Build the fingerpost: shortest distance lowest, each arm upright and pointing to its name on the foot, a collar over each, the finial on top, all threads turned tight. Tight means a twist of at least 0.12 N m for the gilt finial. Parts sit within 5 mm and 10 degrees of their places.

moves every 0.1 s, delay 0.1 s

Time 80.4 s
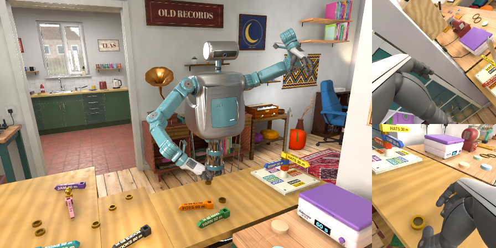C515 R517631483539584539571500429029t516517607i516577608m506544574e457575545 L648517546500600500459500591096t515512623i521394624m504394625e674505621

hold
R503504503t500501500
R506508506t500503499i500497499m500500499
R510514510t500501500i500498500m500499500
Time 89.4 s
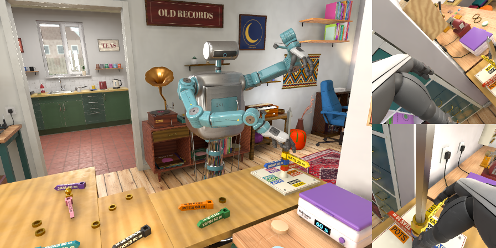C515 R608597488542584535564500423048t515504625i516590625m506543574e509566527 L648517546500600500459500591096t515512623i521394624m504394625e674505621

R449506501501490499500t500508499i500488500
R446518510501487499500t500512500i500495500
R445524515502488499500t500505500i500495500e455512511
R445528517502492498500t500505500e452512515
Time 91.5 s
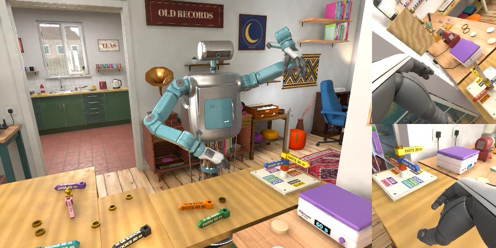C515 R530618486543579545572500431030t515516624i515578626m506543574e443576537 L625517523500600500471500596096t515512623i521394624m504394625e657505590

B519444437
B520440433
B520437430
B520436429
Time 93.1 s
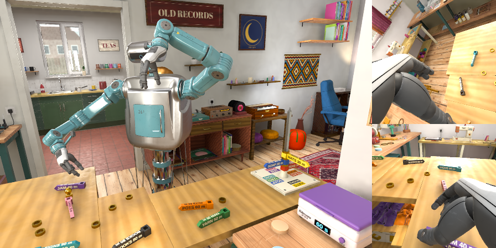C515 R367618488562578509515500401030t515516624i515578626m506543574e334576579 L465517460500600500535500593096t515512623i521394624m504394625e537505495

hold
hold
hold
R499507500t500503500i500496500
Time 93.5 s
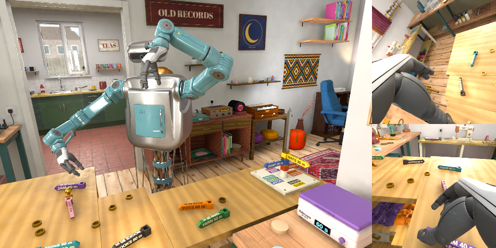C515 R368618488561578509515500401030t515516624i515578626m506543574e335576578 L467517460500600500535500594096t515512623i521394624m504394625e538505495

R500515499
R500524498500501500500t500509499i501491499m500500498
R499531498t500504500i500496500m500500501
R499530499t500504500i500495500m500500501
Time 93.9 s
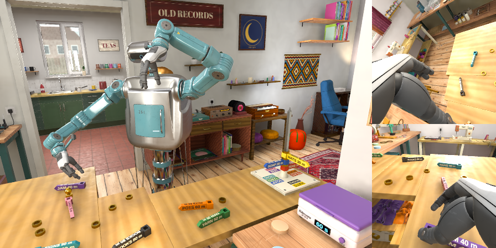C515 R368626487561578509514500401022t515521624i516572625m506543573e338580577 L467517459500600500535500594096t515512623i521394624m504394625e537505495

R500525500500500501500t500502500i500497500m500500501
R500517500t500503500i500495500
R500510500t500503500i500495500
R500504500t500503500
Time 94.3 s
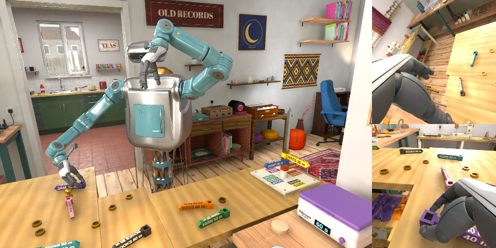C515 R368635487561579509515500401017t515524624i516568625m506543574e341583575 L467517460500600500535500594096t515512623i521394624m504394625e537505495

Rt500503500i500495500
Rt500504500i500495500
Rt500501500i500498499
Rt500508498i501492497m500500498
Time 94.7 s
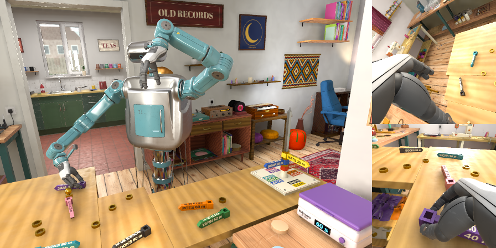C515 R368636487561579509514500401013t516526624i515564626m506543574e341583575 L466517460500600500535500594096t515512623i521394624m504394625e537505495

Rt501515496i502486495m500500497
R500499500t501518495i502483495m500500497
R500493500m500500497
R500484500i503483494m500500497
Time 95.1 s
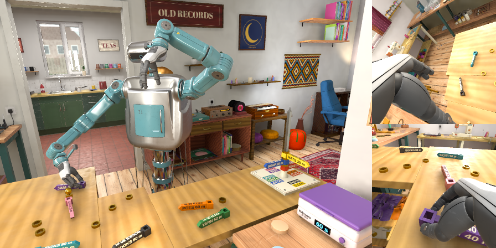C515 R368636487561579509515500401011t515527624i515563625m506543571e340583576 L466517459500600500535500594096t515512623i521394624m504394625e537505495

R499469498500501500500t502518495m500500497
R499457495500503500500m500500497
R498450486500509500500
R497447477500514500500m500500497e486478496
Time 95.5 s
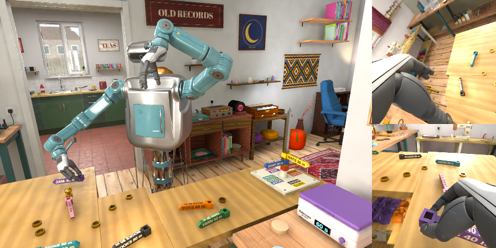C515 R368621486561579507511500401011t515527624i516562625m506544568e335577577 L466517460500600500535500594096t515512623i521394624m504394625e537505495

R497448470500518501500
R497451466500521501500
R501452465500524501500i502484495m500500497
R505452465500525501500
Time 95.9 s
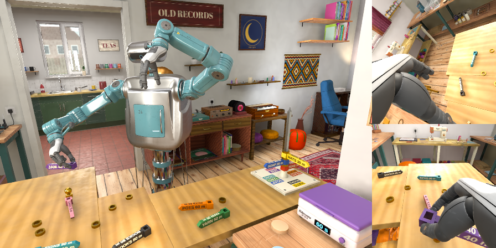C515 R367600472559580490483500401011t515527624i516562625m506544565e332568571 L466517459500600500535500594096t515512623i521394624m504394625e537505495

R511453465500527501500
R516454466501528501500m500501499
R520453469501529501500
R522452471500529501500
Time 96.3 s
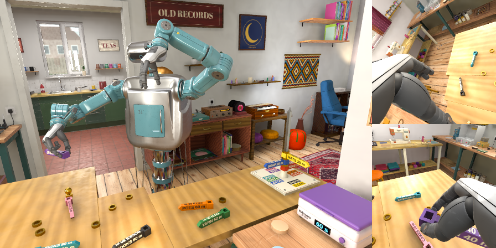C515 R372579457549581469447500415011t515527624i515563625m507544563e339562556 L466517460500600500535500594096t515512623i521394624m504394625e537505495

R524451474500529501500
R524450476501529500500
R524448479501529500500
R524448481501528501500
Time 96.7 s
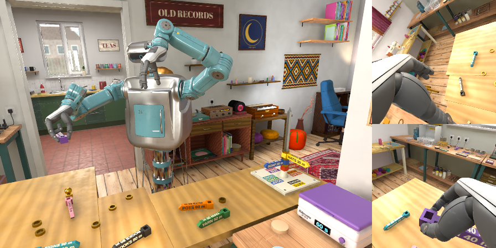C515 R382558446532582452416500445012t515527624i515563625m507545563e356550536 L466517459500600500535500594096t515512623i521394624m504394625e537505495

R522452482501526501500e552451466
R520459485501522501500e550449475
R514470490501516501500e538459487
R508481494500510500500e524469494
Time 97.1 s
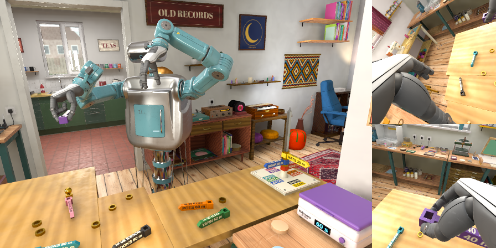C515 R391539439512583445403500478012t515527624i515563625m507545563e376530526 L467517459500600500535500594096t515512623i521394624m504394625e537505495

R503492497500505500500
hold
hold
hold
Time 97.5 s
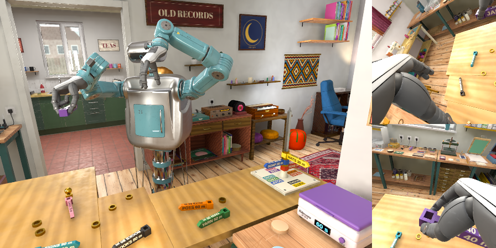C515 R392535438508583445401500484012t515527624i515563625m507545563e379526526 L466517459500600500535500594096t515512623i521394624m504394625e537505495

hold
B500501500
B498503501
R500500500 B495507502
B492512503
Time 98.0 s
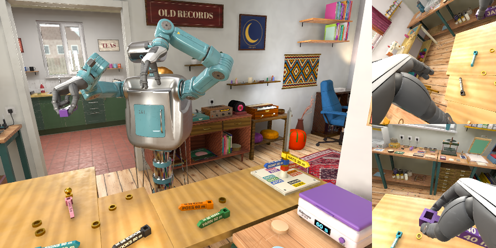C515 R394536438509583445401500484012t515527624i515563625m507545563e381526526 L468517460500600500535500594096t515512623i521394624m504394625e539505495

B489517504
B486522505
B483527506
B480531506
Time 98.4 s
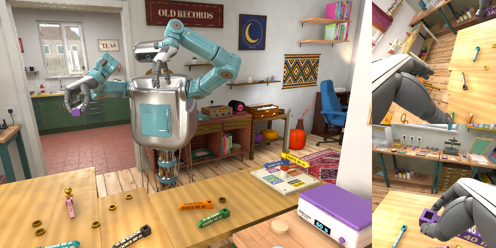C515 R407536439510583445402500482012t515527624i515563625m507545563e393526527 L481517462500600500534500594096t515512623i521394624m504394625e552505499

B477535507
B474538509
B472542510
B470546510
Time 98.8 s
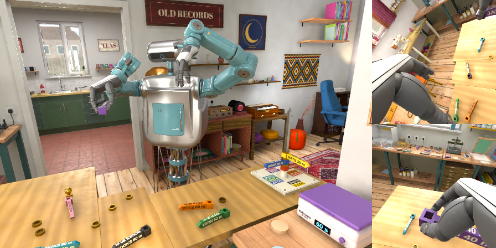C515 R431536443511583445402500480012t515527624i515563625m507545563e414526530 L504517468500600500531500595096t515512623i521394624m504394625e574505506

B468549511
B466551512
B464554512
B462556512
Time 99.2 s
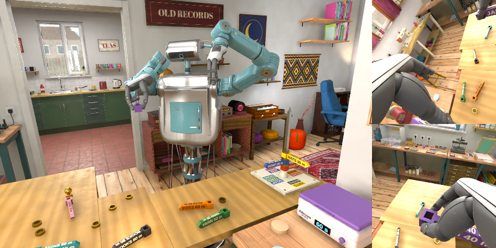C515 R463536448513583446403500476012t515527624i515563625m507545563e443526535 L535517476500600500528500596096t515512623i521394624m504394625e603505517

B462557513
B461558514
B460559514
B460560513
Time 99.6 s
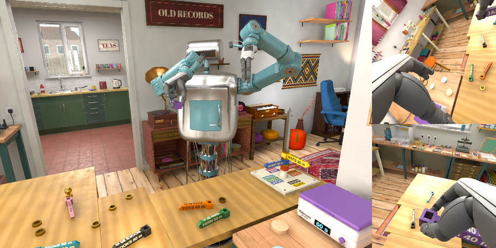C515 R499536456515583446404500472012t515527624i515563625m507545563e476526542 L570517487500600500524500597096t515512623i521394624m504394625e637505530

B461560513
B461560513
B461559513
B461557513
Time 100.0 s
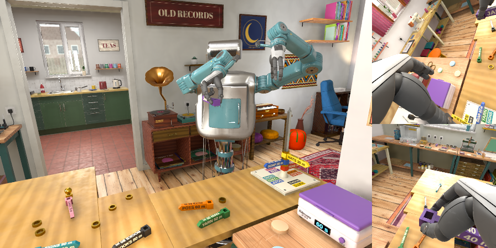C515 R536536465517583447405500468012t515527624i515563625m507545563e509526550 L606517499500600500520500598096t515512623i521394624m504394625e670505545

B463555513
B464554513
B466552512
B468549511
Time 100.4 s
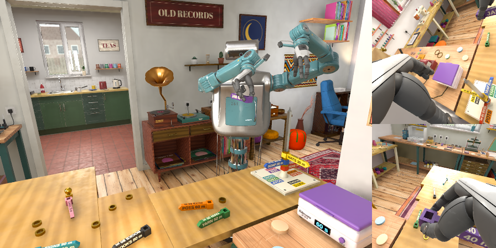C515 R569535475519583448406500465012t515527624i515563625m507545563e538526559 L638517512500600500516500599096t515512623i521394624m504394625e700505560

Rt501517495i503483494 B470545510
B472542509
B474539509
B477535508
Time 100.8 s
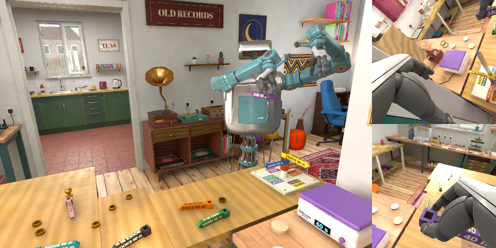C515 R594535484521583448407500462012t515527624i516563625m507545563e562526567 L662517522500600500513500599096t515512623i521394624m504394625e723505573

B480531507
B483526506
B486521505
B489517504
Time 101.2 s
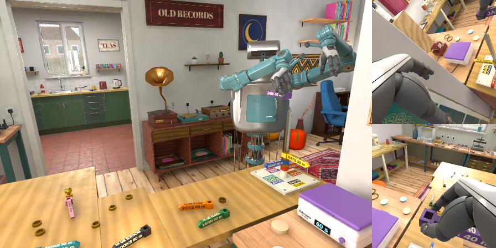C515 R611535490522583449408500460012t515527624i516563625m507545563e576526572 L677517530500600500511500599096t515512623i521394624m504394625e737505581

B492513503
B495507501
hold
hold
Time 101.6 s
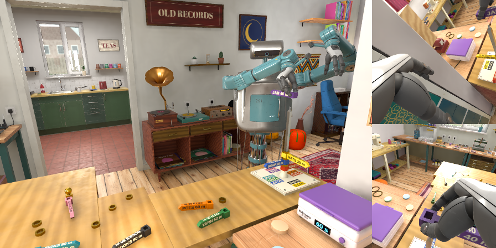C515 R615535492522583449408499460012t515527624i516563625m507545563e580526574 L682517532500600500511500599096t515512623i521394624m504394625e741505584

hold
hold
hold
hold
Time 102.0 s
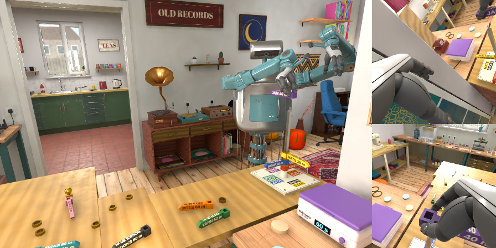C515 R615535492522583449408500460012t515527624i516563625m507545563e580526574 L682517532500600500511500599096t515512623i521394624m504394625e741505584

hold
hold
hold
R500503504499501499500
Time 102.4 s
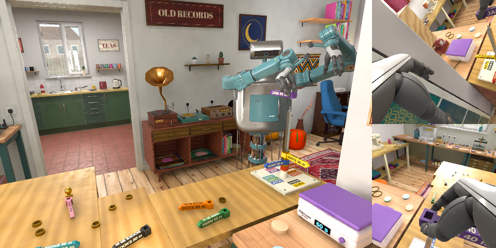C515 R615535492522583449408500460012t515527624i516563625m507545563e580526574 L682517532500600500511500599096t515512623i521394624m504394625e741505584

R500508508498502499500e490505499
R500516507e488509500
R500523504e489511500
R500524501
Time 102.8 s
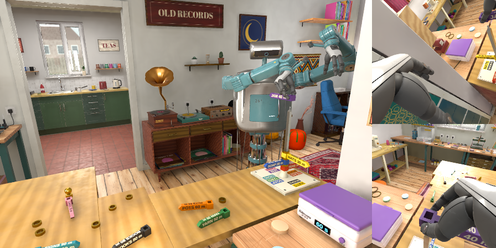C515 R615542494522582447408500461012t515527624i516563625m507545563e576530573 L681517532500600500511500599096t515512623i521394624m504394625e741505584

R500522500
R500520500500500499500
R500519500
R500520500
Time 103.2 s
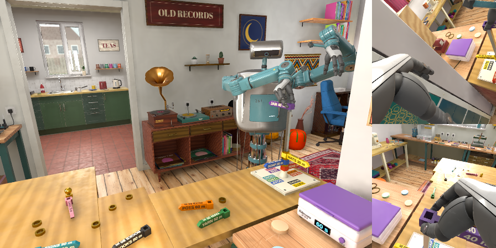C515 R615550494523581447408500461012t515527624i516563625m507545563e574535573 L682517532500600500511500599096t515512623i521394624m504394625e741505584

R500524500
R500533500
R500543500
R499550500e496525503
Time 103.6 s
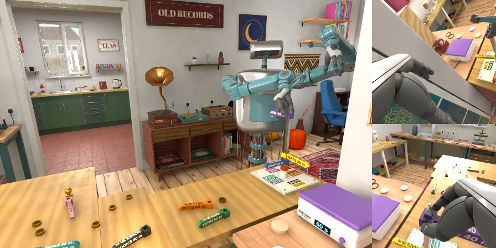C515 R615565494523582447408500461012t515527624i516563625m507545563e572544574 L682517532500600500511500599096t515512623i521394624m504394625e741505584

R500552500e497524504
R500553500e499525505
R500551500
R500544500
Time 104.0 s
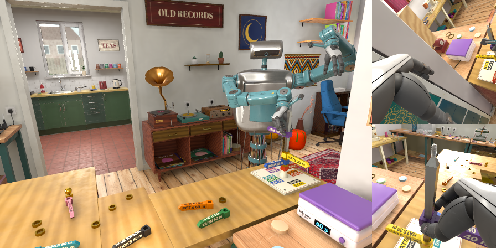C515 R615587494523582447408500461012t515527624i516563625m507545563e572555576 L682517532500600500511500599096t515512623i521394624m504394625e741505584

R500536500t501513497i502487496
R500525500t500505499i500496499
R500515500t500499500i500501500
R500507500t500499500i500501500
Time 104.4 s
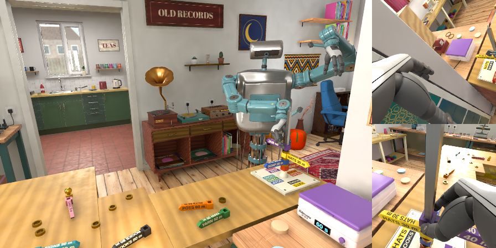C515 R615599494523581447408501461013t515526624i515564626m507545563e573560578 L682517532500600500511500599096t515512623i521394624m504394625e741505584

Rt500498500i500501500
Rt500498500i500502500
Rt500496500i500504500
hold
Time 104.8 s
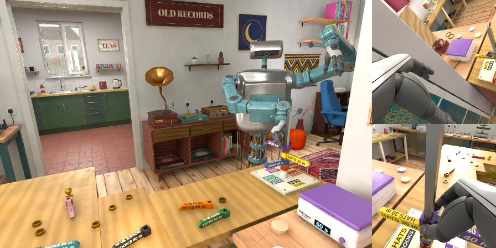C515 R615599494523581447408501461017t515524624i515566626m507545563e573561578 L682517532500600500511500599096t515512623i521394624m504394625e741505584

Rt500499500i500504500m500499504
Rm500499505
Rt500497501i500507501m500499505
Rt500487502i499517502m500500504
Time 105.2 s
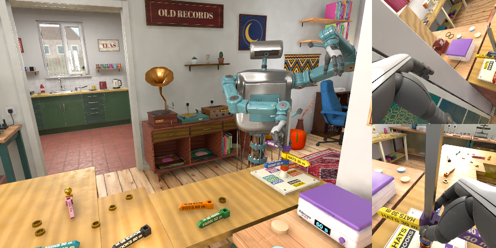C515 R615599494523582447408501461020t515522624i515571626m507544567e573561578 L682517532500600500511500599096t515512623i521394624m504394625e741505584

Rt500474501i500528500m500500505
Rt500471498i500529497m500500506
Rt500477497i501520496
hold
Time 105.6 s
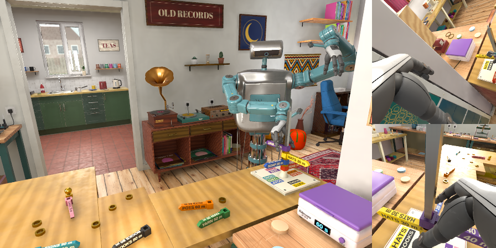C515 R615599494523581447408501461065t515493624i515602625m507543573e573561578 L682517532500600500511500599096t515512623i521394624m504394625e741505584

hold
hold
hold
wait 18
R498496506t500509502i499490502
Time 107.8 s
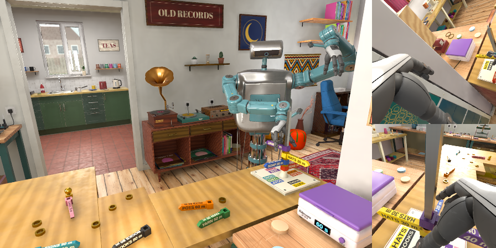C515 R615599494523581447408501461072t515488623i515606624m506543574e573561578 L682517532500600500511500599096t515512623i521394624m504394625e741505584

R495491514t500515501i499484501
R488484524t500515499i500483497e472497503
R481479531t500511496i500488492
R466480528501499501500t500509490i501489484
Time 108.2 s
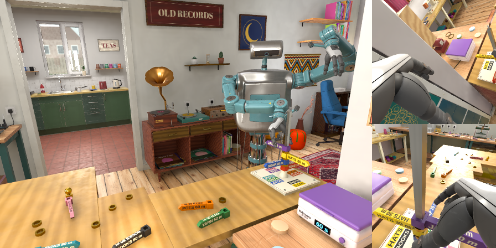C515 R611594501523581446408500461048t515503624i515588623m506543574e562560579 L682517532500600500511500599096t515512623i521394624m504394625e741505584

R453486520t501512484i501491486
R444497509501498500500t500509487i500497492e449496521
R441509502501496500500t500505492i500498497e452497524
R444522497502495501500t499500500e460502526
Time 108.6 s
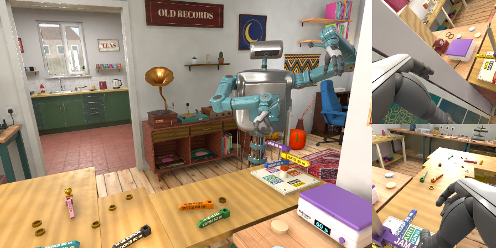C515 R590590507524582448409500459031t516515609i516579609m506543574e541559586 L682517532500600500511500599096t515512623i521394624m504394625e741505584

R448533495502494501500t500503500i501495498m500500499e469507526
R451539497501495501500t500501500i500499500m499500500e474509526
R453540501500497501500t501506497i501496498m500500498e478509525
R458538504500498500500t500499500i500501500m500500501e483508521
